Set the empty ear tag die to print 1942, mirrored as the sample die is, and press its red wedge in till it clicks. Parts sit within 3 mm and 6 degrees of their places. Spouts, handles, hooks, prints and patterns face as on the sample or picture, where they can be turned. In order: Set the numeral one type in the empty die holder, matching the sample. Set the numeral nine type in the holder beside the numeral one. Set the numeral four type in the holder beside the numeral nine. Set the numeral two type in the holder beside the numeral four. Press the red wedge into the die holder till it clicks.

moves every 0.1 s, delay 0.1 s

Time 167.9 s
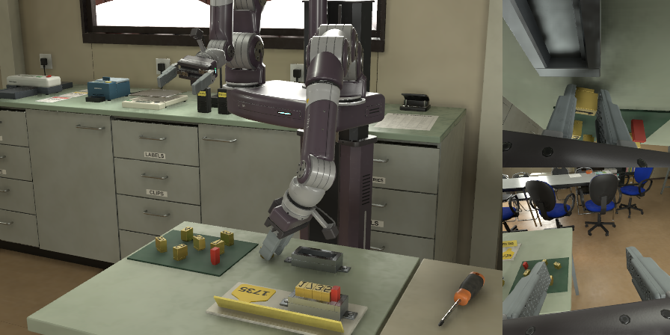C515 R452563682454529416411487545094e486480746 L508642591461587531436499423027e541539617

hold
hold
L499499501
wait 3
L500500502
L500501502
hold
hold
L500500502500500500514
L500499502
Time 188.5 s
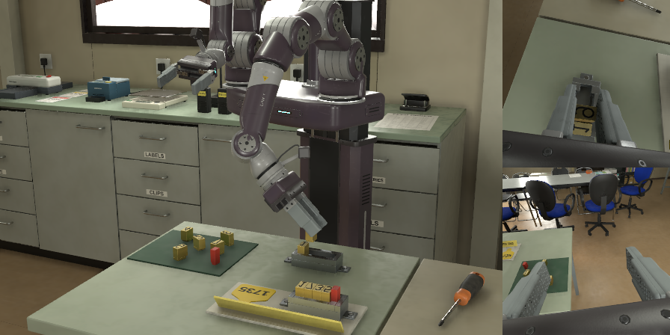C515 R451563682454529416411487545094e486480746 L534625582564570470459499409027e520530635

L501511497501501500500
Re500500501 L500514498e494506488
L500513500
L500509502
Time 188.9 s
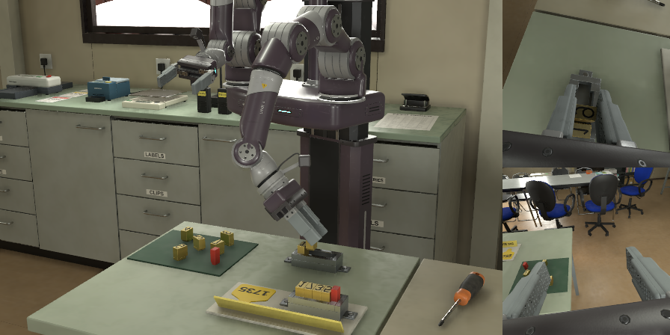C515 R451563682454528416411487545094e486480747 L534631580564570470458500409027e518533631

L500505503
L499503503
L498504501
L498504501
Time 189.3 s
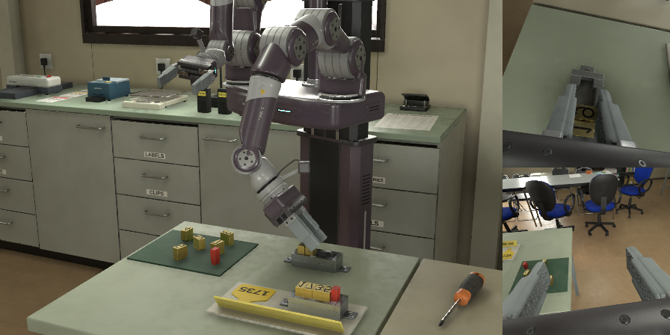C515 R451563682454529416411487545094e486480747 L534633581564570470458499409027e518535631

L499503501
L500502501
hold
hold
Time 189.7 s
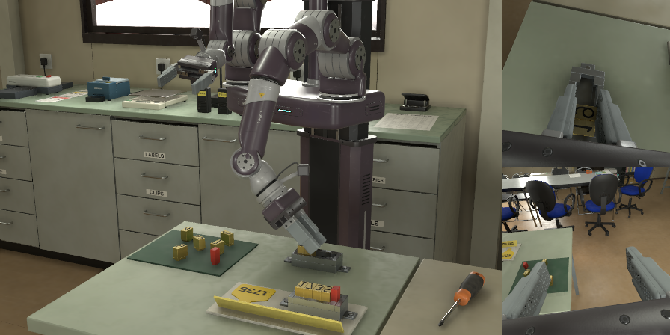C515 R451563682454529416411487545094e486480747 L534634581564570469458499409027e518537631

hold
L500500501500500500514
L500498500
L500493500
L500488501
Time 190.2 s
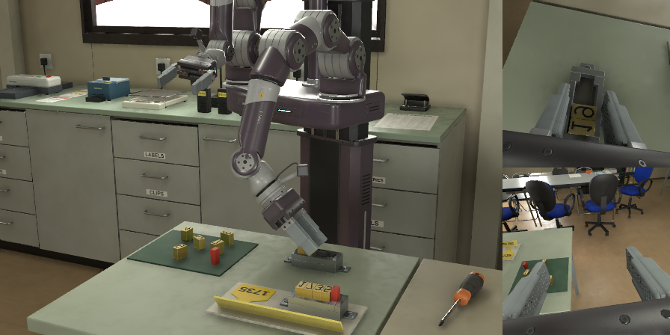C515 R451563682454529416411487545094e486480746 L534634581565570469458499409041e517537631

L499486502501502501500
L497487503501504502500
L494489503502507503500
L491491504504511505500
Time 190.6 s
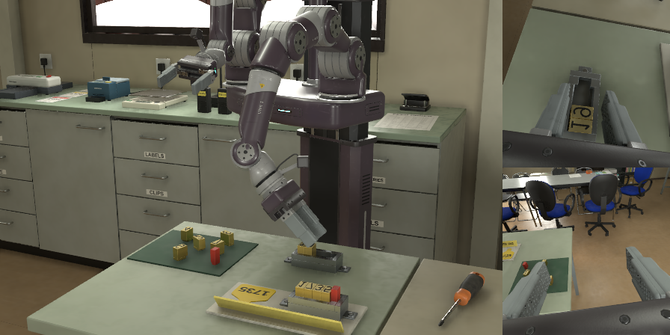C515 R451563682454529416411487545094e486480747 L533629581562572468454500411041e518529633

L489493505505513506500
L487495505506515507500
L486497505506517507500
L486498505505517507500
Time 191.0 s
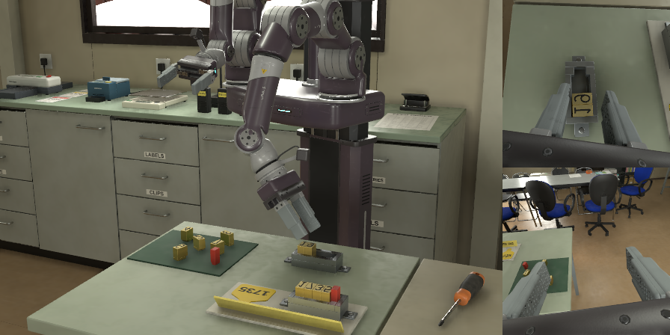C515 R451563682454529416411487545094e486480747 L528627583549578462438501421041e520523635

L486499506505517506500
L486500506505517506500
L487500507505517506500
L486500507505518505500
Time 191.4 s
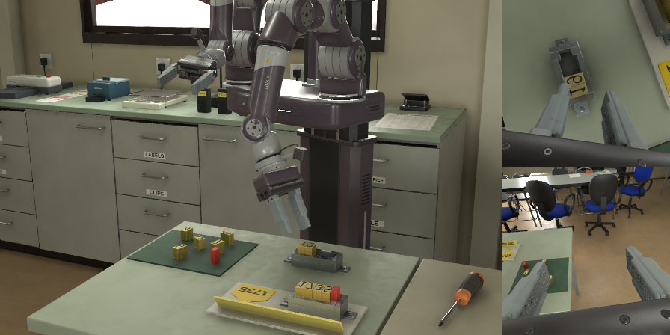C515 R451563682454529416411487545094e486480746 L522627585532585458420500440041e522517637

L486500506504518505500
L486500506504518505500
L487499507504518504500
L486499507503518504500
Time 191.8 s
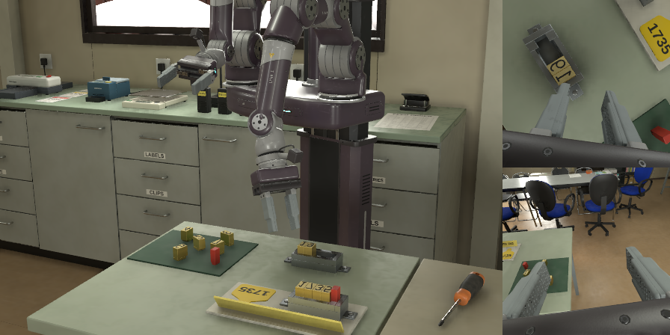C515 R451563682454529416411487545094e486480746 L516627587514590458407497464041e525514639

L487500507503518504500
L486499507502518503500
L486498507501518503500
L487499507501519503500
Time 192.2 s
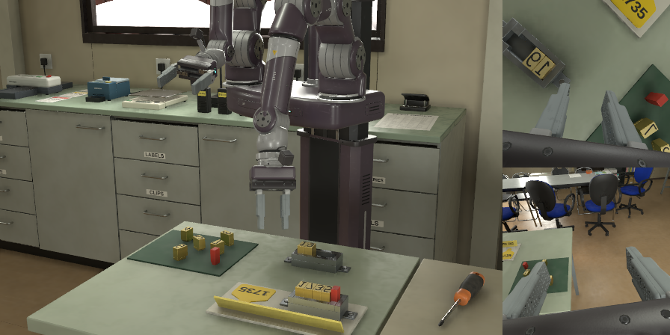C515 R451563682454529416411487545094e486480746 L509627590498592460401494490041e527513640

L487499507501519503500
L487499507501519503500
L487499508501519503500
L486498507500518503500
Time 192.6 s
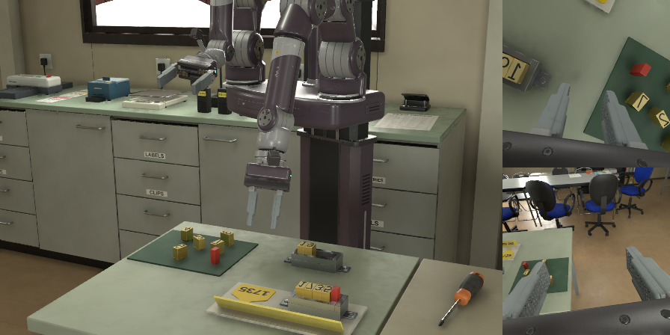C515 R451563682454529416411487545094e486480746 L503627592484592464402490519041e530514643

L486498507499518503500
L487499508499519503500
L487499508499519504500
L487498507498518504500
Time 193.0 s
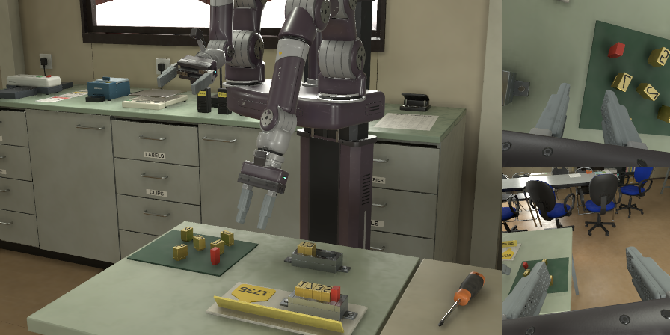C515 R451563682454529416411487545094e486480746 L497627595471591470412487546041e533517647

L487498507498518504500
L487498508498519504500
L487498508497519504500
L487498508497518504500
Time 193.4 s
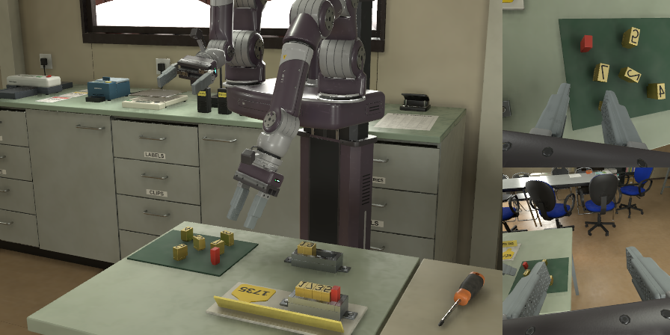C515 R451563682454529416411487545094e486480746 L491627599457588478432485571041e536522650

L487498508497518505500
L487499508497518506500
L487499508497517506500
L487498508497517506500
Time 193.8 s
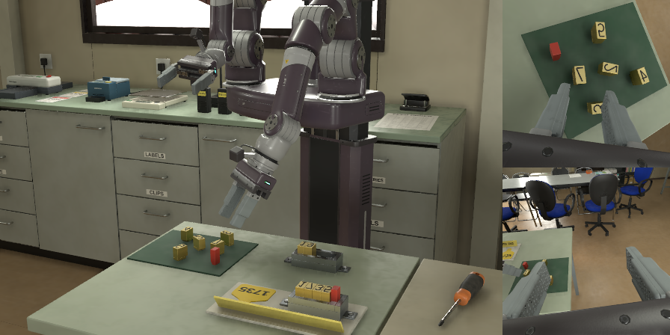C515 R451563682454529416411487545094e486480746 L485626602447584487455484588041e537527650

L488498508497518506500
L488499509496518507500
L487498509496517507500
L488498509497517507500
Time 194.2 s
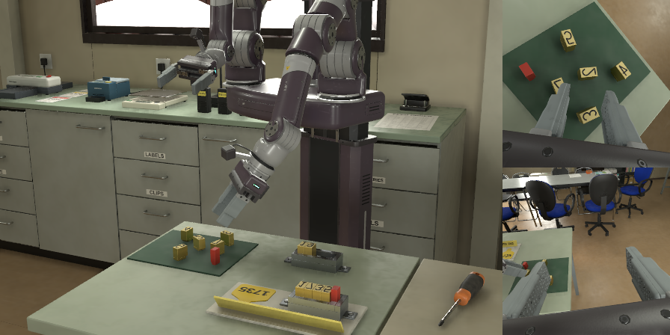C515 R451563682454529416411487545094e486480746 L480626605439579497478486596041e537530649

L488499509497517508500
L488500508497517509500
L489500509498517509500
L489499509498516509500
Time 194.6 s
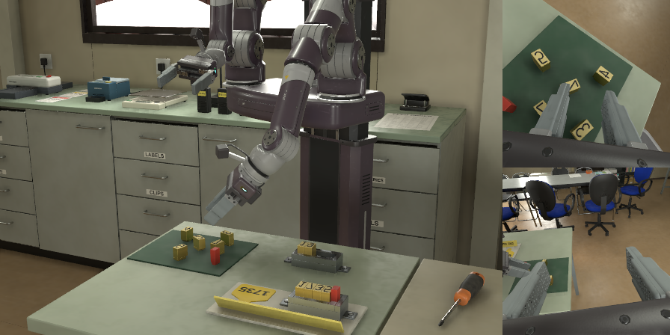C515 R451563682454529416411487545094e486480746 L474626608431572511505490599041e536536646

L489500509498516509500
L488500509498516509500
L489500509498515509500
L490501509499513508500
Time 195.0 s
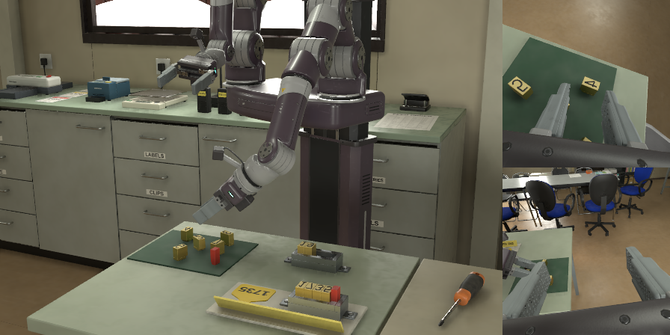C515 R451563682454529416411487545094e486480747 L469627612427563527531495595041e534544642

L490502509499511507500
L490502508499507505500
L494500505500503502500
L498499502
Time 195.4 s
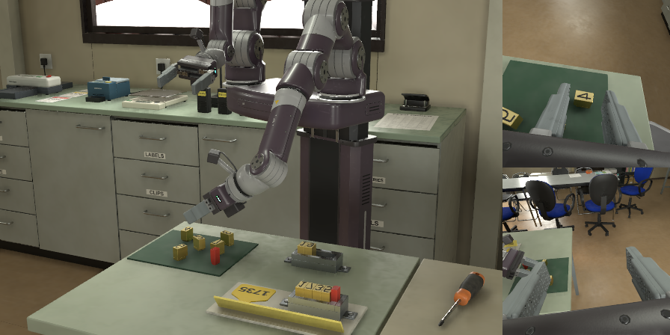C515 R451563682454529416411487545094e486480747 L464628615427556538546500589041e531550640

hold
hold
L497503502
L493508504
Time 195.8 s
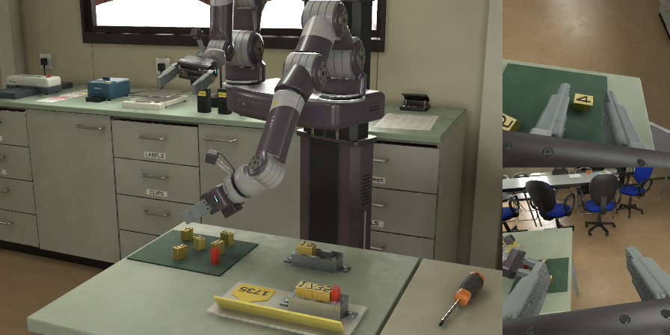C515 R451563682454529416411487545094e486480747 L464628616427556538547500588041e531550639

L492510505499500500500
L494510504
L496511504
L497511503
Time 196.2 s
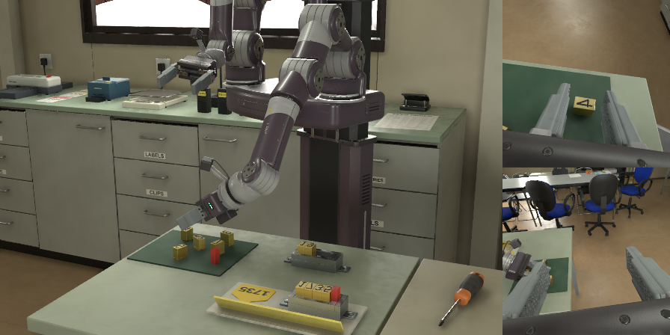C515 R451563682454529416411487545094e486480747 L460634618427556538547501588041e529555640

L499509501
L500507501
L500503501
hold
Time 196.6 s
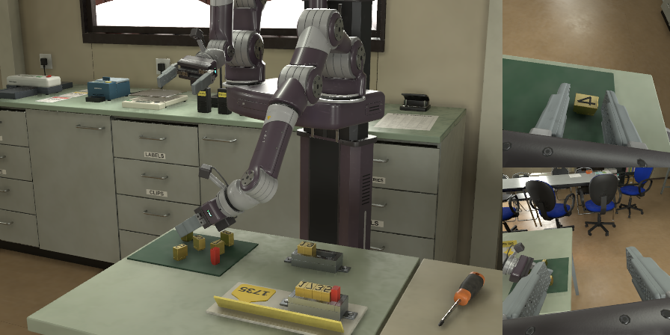C515 R451563682454529416411487545094e486480747 L460637618427556538547501588041e528558639

hold
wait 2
L500499500500500501460
hold
hold
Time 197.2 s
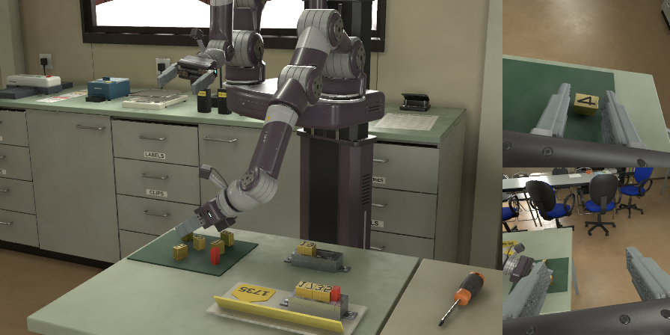C515 R451563682454529416411487545094e486480747 L460637618426556538547501588027e528558639

hold
L501495501
L501487501
L502476500
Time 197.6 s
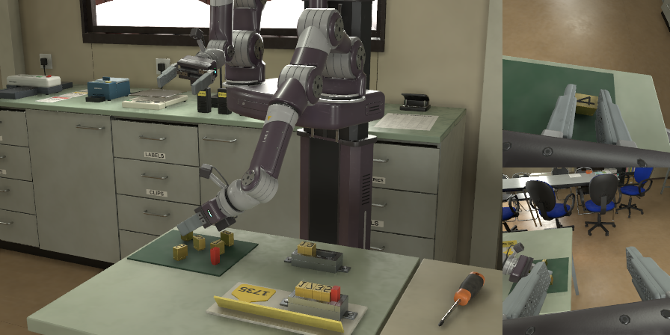C515 R451563682454529416411487545094e486480747 L460636618426556538546501589027e528558639

L504467500500500500500
L514468495
L531478486500499500500
L544489479
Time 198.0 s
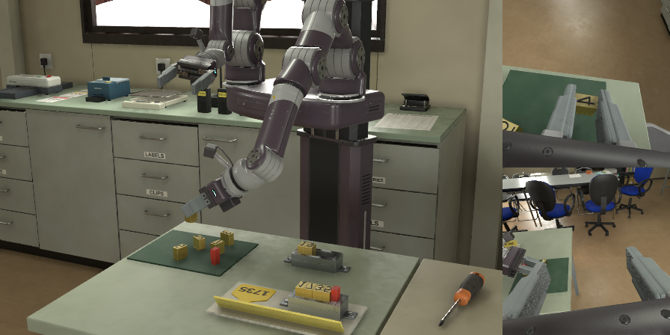C515 R451563682454528416411487545094e486480747 L467623614426556537545502589027e533546640

L549496477
L549499476
L549500476
L549499477500499500500
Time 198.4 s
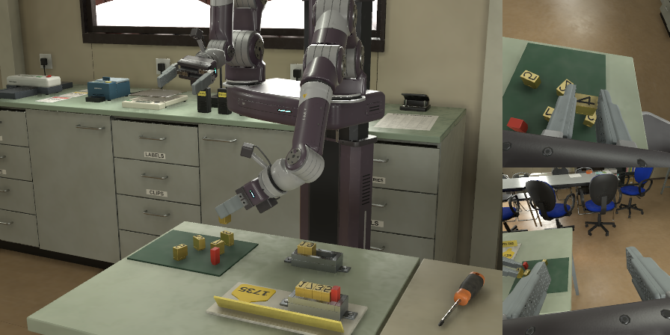C515 R451563682454529416411487544094e486480746 L485622605426556537545501589027e542546635

L550500477
L550500477
L550500477500499499500
L550500477
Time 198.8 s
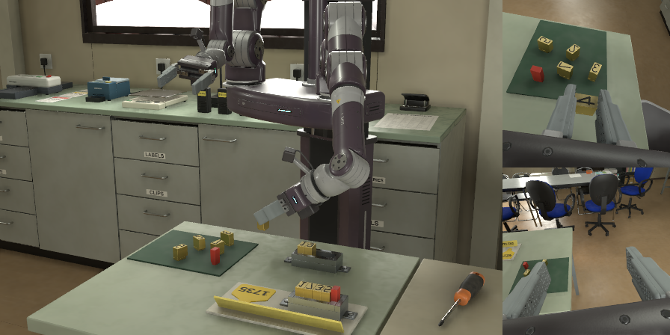C515 R452563682454529416411487544094e486480747 L509623593425556536544501590027e556550628

L549501476
L545503479499499500500e525517486
Re500501500 L538504483e521515488
L529504488e516511490
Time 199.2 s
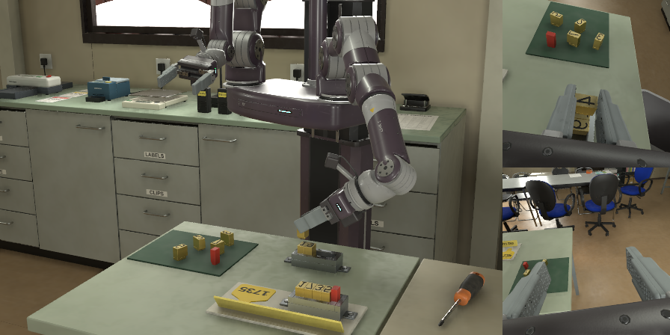C515 R452563682454529416411487544094e487481747 L527624584425556535543501590027e564555624

Re499499497 L520503491e512509492
L512502495500499500500
hold
hold
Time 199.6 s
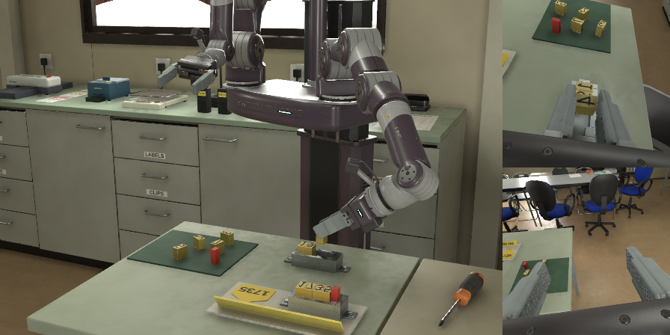C515 R452563682454529416411487544094e486480746 L535625580425556534542501591027e570560620

hold
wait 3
L500498502
hold
hold
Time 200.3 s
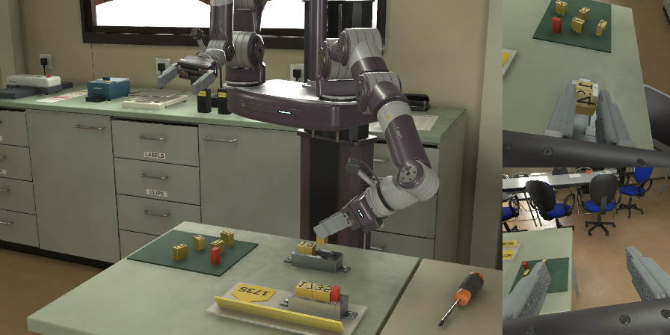C515 R452563682454529416411487545094e486480746 L535625581425556534542501591027e570559620

hold
L497505501
L495510502500501499500
L496513502
L498513501
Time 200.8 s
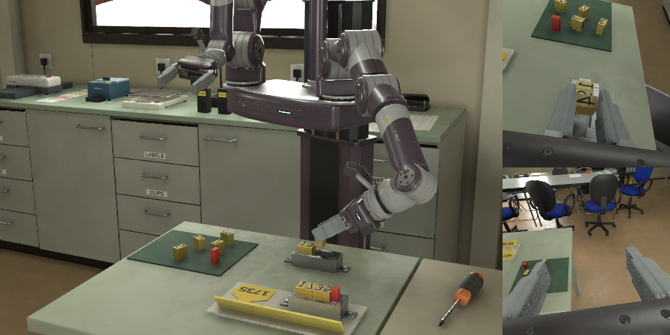C515 R452563682454529416411487545094e486480746 L533629581426557535543501590027e569563620

L499509502
L499505503
L498503503
L498503502
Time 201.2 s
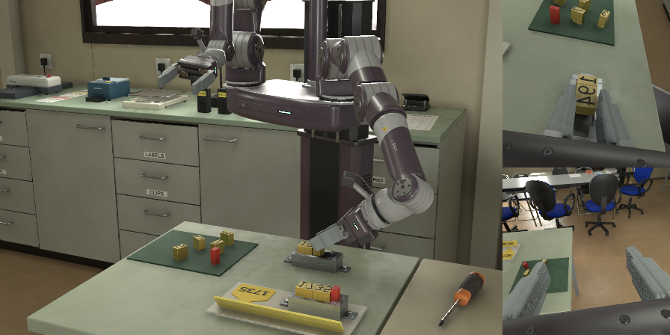C515 R452563682454529416411487545094e486480746 L533633581426557535543501590027e569565620

L499503501
L500504501
hold
hold
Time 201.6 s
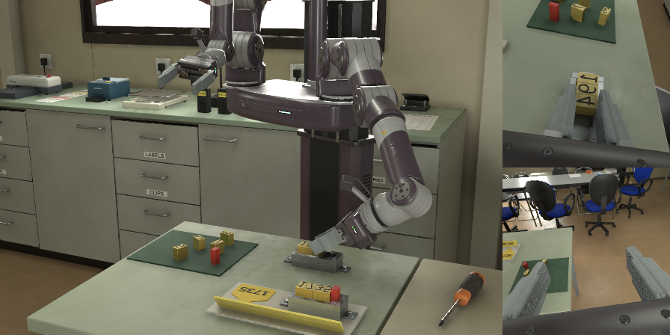C515 R452563682454529416411487545094e486480746 L532634581425557535543501590027e568568620

Le500496498
hold
hold
L500500501500500500514
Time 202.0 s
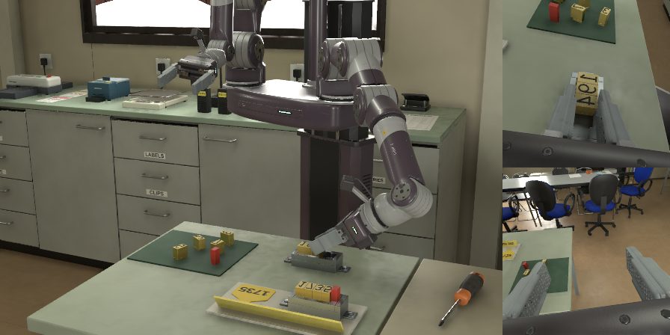C515 R452563682454529416411487545094e486480746 L532634581425557535543501590027e569567620

L500498502
L499490502
L497482502
L490478506499499501500
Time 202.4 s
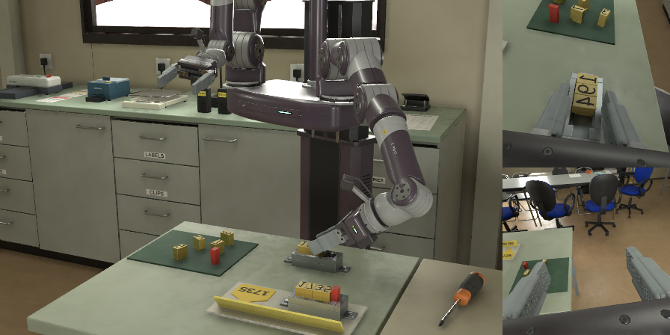C515 R452563681454529416411487545094e486480746 L532633581425556535543501590041e569565620

L481479510499497502500
L474485512498493505500
L470492513498490507500
L468495513498488508500
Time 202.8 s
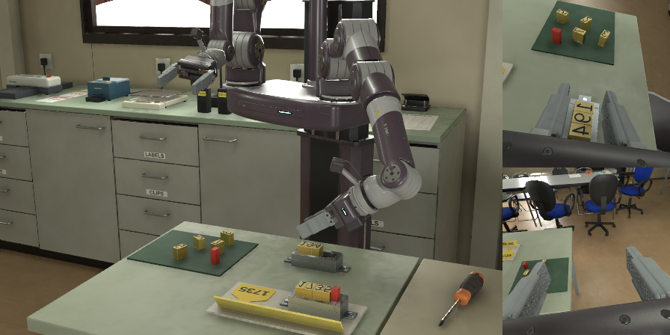C515 R451563682454529416411487545094e486480746 L523625585420553528535505593041e565551623

L468496512498486508500
L468498512498484507500
L469498512499483505500
L470498512500483504500
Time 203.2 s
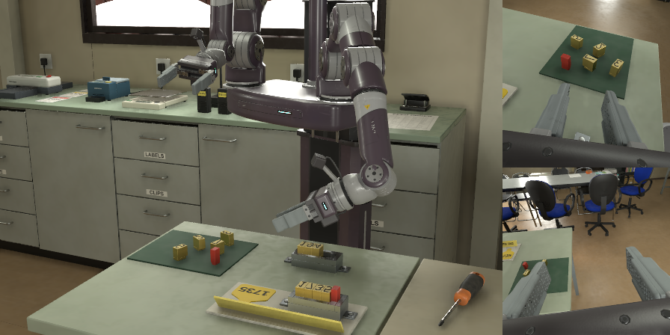C515 R452563682454529416411487545094e486480746 L511624589412546511517510598041e561546628

L470498512501482503500
L470499512502482502500
L470499513502483500500
L471500513503483499500
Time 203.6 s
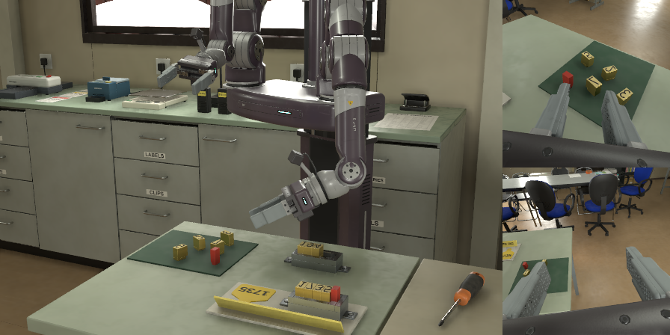C515 R452563682454529416411487545094e486480746 L498624594410542488491509599041e554540636

L471500513504483498500
L472502513504484497500e472489518
Re500501501 L473503513505484496500e469488513
L473506512505484495500e470490516
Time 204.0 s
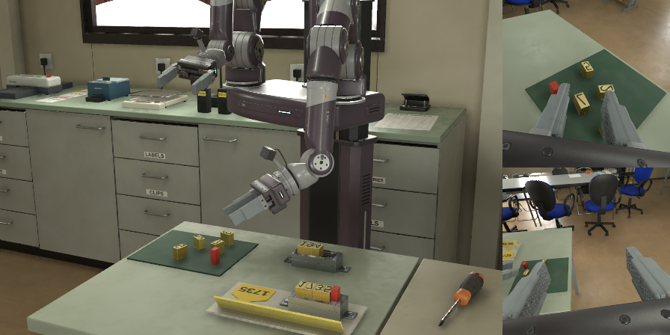C515 R451563682454529416411487545094e486480746 L483625601418546467464503593041e539534646

L474507512505486495500e472495519
L480505511504490496500e478496515
L487505509503493497500
L493503504501496498500
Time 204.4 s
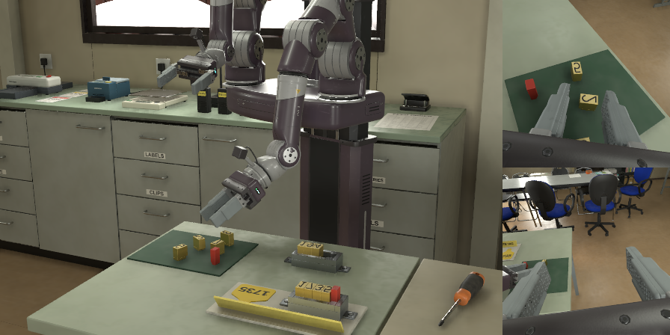C515 R451563682454529416411487545094e486480746 L474627605428554457449500586041e531533652

L498500502
hold
hold
hold
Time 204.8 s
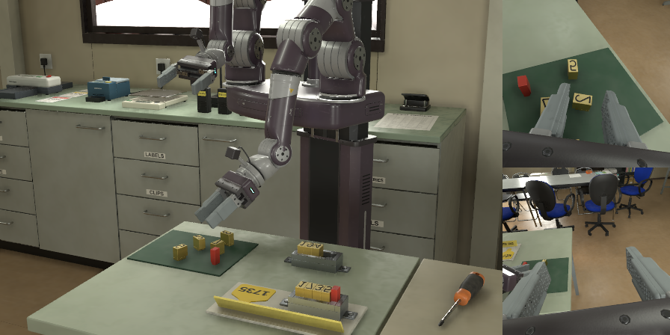C515 R451563682454529416411487545094e486480746 L472628606430555455446500584041e529532653

hold
L501499499
hold
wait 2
L496506497
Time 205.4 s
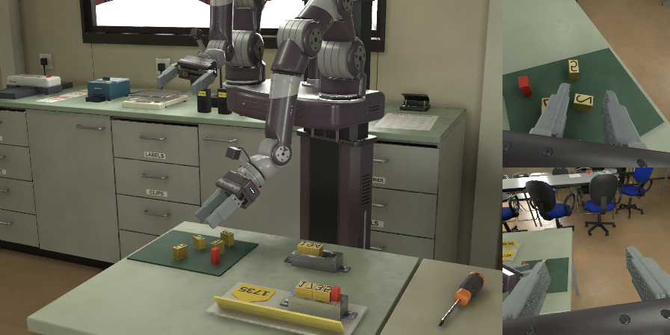C515 R451563682454529416411487545094e486480746 L472628606430555455446500584041e529533653

L491513495
L491516495
L494516496
L497512498500500501500
